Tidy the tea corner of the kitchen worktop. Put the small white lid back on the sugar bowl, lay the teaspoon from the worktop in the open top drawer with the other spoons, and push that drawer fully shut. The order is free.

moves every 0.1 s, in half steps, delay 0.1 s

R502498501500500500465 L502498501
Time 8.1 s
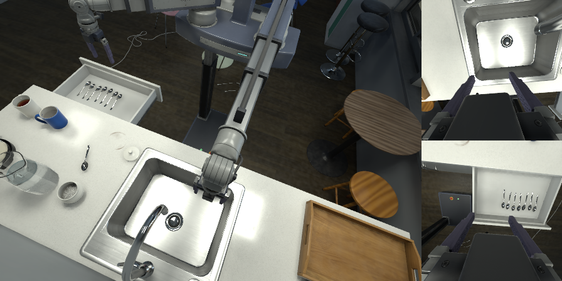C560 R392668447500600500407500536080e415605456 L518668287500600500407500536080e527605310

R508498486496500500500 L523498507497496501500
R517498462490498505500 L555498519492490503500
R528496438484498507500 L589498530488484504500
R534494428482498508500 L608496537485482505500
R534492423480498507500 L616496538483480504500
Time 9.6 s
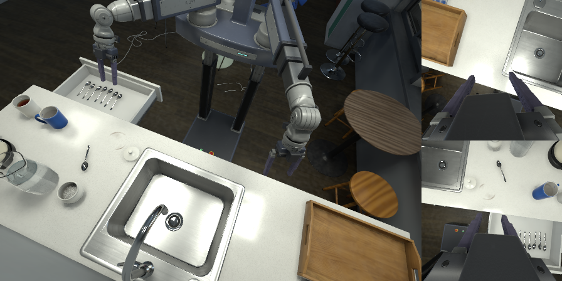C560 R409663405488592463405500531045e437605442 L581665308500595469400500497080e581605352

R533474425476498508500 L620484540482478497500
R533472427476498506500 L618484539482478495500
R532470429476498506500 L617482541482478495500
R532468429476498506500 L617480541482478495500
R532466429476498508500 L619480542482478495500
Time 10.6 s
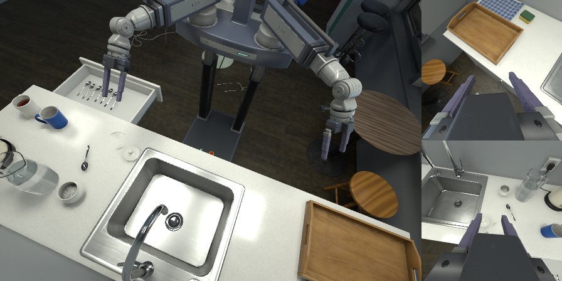C560 R425649370479569431404500529045e454605432 L639657327522582447408500462080e615605383

R525464447481498505500 L597478533488482493500
R516476465486500503500 L566484523491486495500
R506486483 L534490513495492496500
hold
L500498500
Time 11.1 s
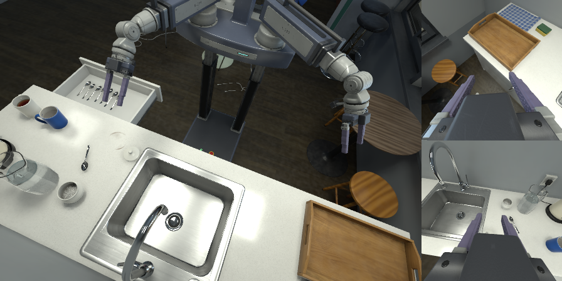C560 R430643360477560424404500528045e459605428 L656653333531577443412500452080e624605390

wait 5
R500500500
R500504500e500506500 L498504499e497506501
R500512500e500514500 L498512499e497514501
R500522500e500524500 L498522499e499524502
R500532500e500534500 L500532500e499534502
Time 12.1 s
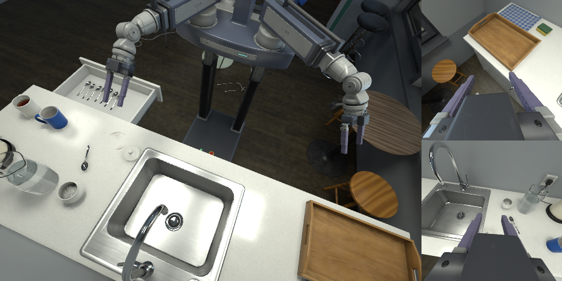C560 R430644360478560423404500528045e459606428 L655655333531577444412500452080e624606390

R500542500e500542500 L500542500e500542500
R498552499e498548499 L500550500e501548498
R498560499e497552497 L499558502e501552496
R498562499e498552495 L499562502e502552494
R500560500e499552497 L500562500e502552494
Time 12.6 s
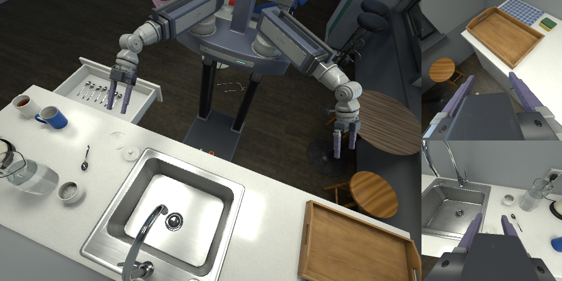C560 R429656360478561424404500528045e458616428 L655666333531577444412500452080e624616390

R500560500e499550497 L498560499e502550494
R499558502e500552500 L498558499e501552498
R499556502e500552500 L498556499e500552500
R499554502e499550502 L500554500e500550500
R500554500e500552500 L500556500e500552500
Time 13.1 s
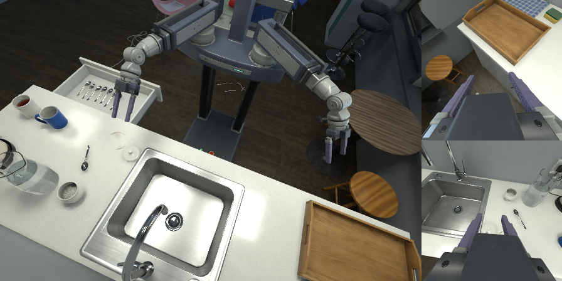C560 R430667360478562425404500528045e458628427 L655677333530578445412500452080e624628389

R498556499e498552499 L500556500e500552500
R498556499e498552499 L500556500e500552500
R500556500e498552499 L500556500e500552500
R500556500e500552500 L499558502e500552500
R500558500e499552497 L499560502e501552498
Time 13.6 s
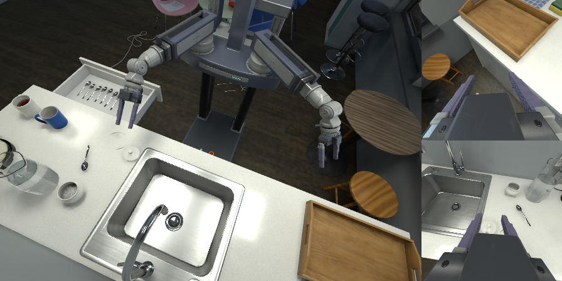C560 R430681360478561424404500528045e458641427 L656691333530577445412500452080e624641389

R498558499e499552497 L500558500e501552498
R500558500e498552499 L498558499e501552498
R500558500e500552500 L498558499e501552498
R500556500e500552500 L498556499e500552500
R500554500e500552500 L500556500e500552500
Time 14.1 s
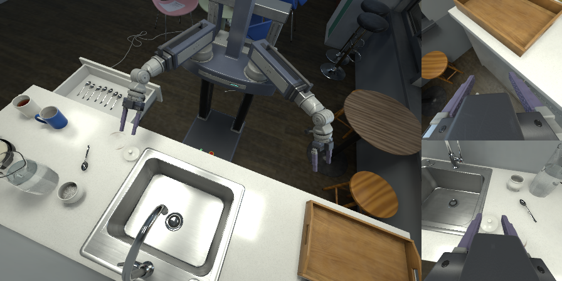C560 R430694360478562425404500528045e458653427 L655704333530578445412500452080e624653389

R500556500e500550500 L500556500e500550500
R499556502e500552500 L500558500e500552500
R497556501e498552499 L500556500e500552500
R498554499e498550499 L500556500e500550500
R500552500e500552500 L499552502e499552504
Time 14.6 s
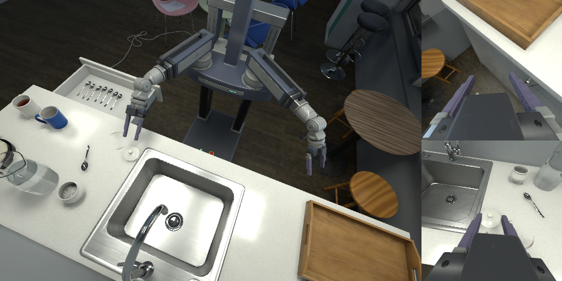C560 R429706360478562424404500528045e458666427 L655716333530578445412500452080e624666389

R500544500e502552505 L499544502e495552507
R500534500e502540505 L500534500e496540505
R498520499e499526502 L500520500e499526502
R500508500e500510500 L500508500e500510500
Le500504500
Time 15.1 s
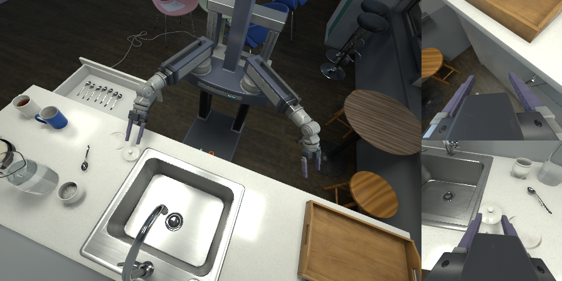C560 R430714360478560423404500528045e459676428 L656725333531576444412500452080e624676390

hold
hold
R496510483504500500500 L498500499
R491520467511498498500
R490526453515498495500
R489524455515500495500
